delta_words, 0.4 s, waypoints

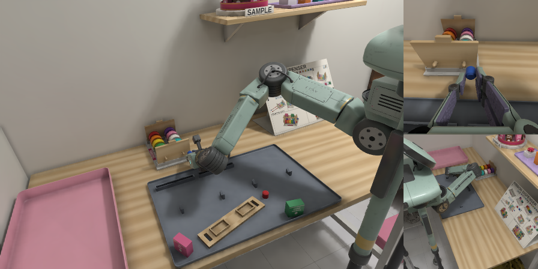R -83 611 864, -35 49 80, 92 0 40, 21. Base. Camera 668, -4 51 86, 100 7 0

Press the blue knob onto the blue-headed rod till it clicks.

R left 19 down 14 away 3 tipaway 4 tipleft 1 close 11 B500500500
